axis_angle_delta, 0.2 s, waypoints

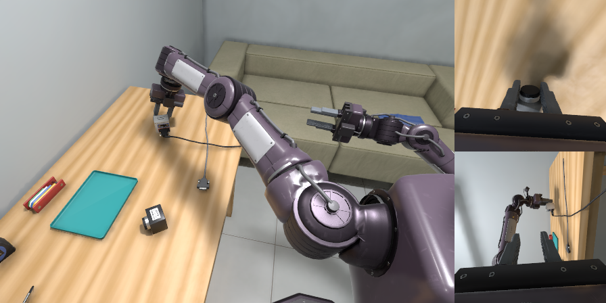R 497 198 177, 9 100 0, 0 0 -100, 34. L 527 708 54, -15 32 -93, 44 -83 -36, 33. Camera -156 339 616, 71 12 -70, 20 -98 4

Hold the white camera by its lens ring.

right position: 0.0 -0.1 0.0
left position: -0.5 -2.7 4.1; rotation: -0.03 0.02 1.00 2.3; gripper: 0.0
